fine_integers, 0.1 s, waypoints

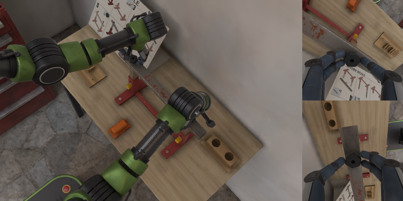R 685 -159 286, 0 0 -100, -100 5 0, 32, tips 0 -25 145, 12 24 146, -12 25 147. L 685 163 284, 0 1 -100, -50 87 1, 32, tips 0 25 144, 12 -24 146, -12 -24 146. Base. Camera 299 -334 1270, 30 29 -91, 76 -65 4
68494,-15946,28559,-21665,22723,-2,3203,0,-2466,14460,1151,2379,14598,-1152,2516,14650,68517,16273,28394,-8116,30339,95,3176,0,2483,14383,1151,-2435,14625,-1152,-2371,14641,0,0,0

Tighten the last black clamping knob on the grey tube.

68471,-15943,28519,-21614,22787,18,3533,0,-2499,14456,1151,2527,14598,-1152,2525,14644,68499,16318,28405,-8060,30380,63,3447,0,2635,14489,1151,-2447,14619,-1151,-2571,14641,19,-14,-1
